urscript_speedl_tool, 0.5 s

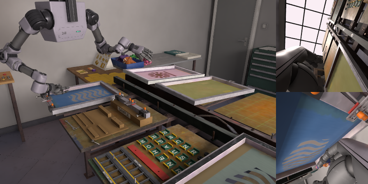R -518 550 1465, 84 0 54, -42 62 66, 16, tips 15 25 124, 22 68 126, 5 44 74, -11 40 66, -27 38 59. L 60 385 1684, 65 74 18, -52 26 81, 96, tips 15 12 123, 26 -105 124, 5 -106 125, -16 -106 122, -40 -102 103. Base. Camera 668, 0 36 93, 100 0 0

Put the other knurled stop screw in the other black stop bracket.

speedl(in_tool([0.000, 0.000, 0.000, 0.00, 0.00, 0.00]), a=5) # right
rq_move(212) # right
set_thumb([0.000, 0.000, 0.000]) # right
set_index([0.000, 0.000, 0.000]) # right
set_middle([0.000, 0.000, 0.000]) # right
set_ring([0.000, 0.000, 0.000]) # right
set_little([0.000, 0.000, 0.000]) # right
speedl(in_tool([0.000, 0.000, 0.000, 0.00, 0.00, 0.00]), a=5) # left
rq_move(0) # left
set_thumb([0.000, 0.000, 0.000]) # left
set_index([0.000, 0.000, 0.000]) # left
set_middle([0.000, 0.000, 0.000]) # left
set_ring([0.000, 0.000, 0.000]) # left
set_little([0.000, 0.000, 0.000]) # left
set_base([0.129, 0.047, 0.000])
